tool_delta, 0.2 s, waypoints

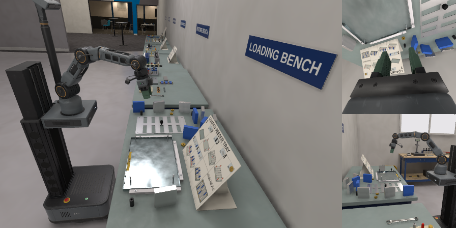R -118 419 1006, 24 97 -1, 6 0 100, 44. Base. Camera 779, 2 47 88, 100 -4 0

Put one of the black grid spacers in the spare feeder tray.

R502561487505515527500
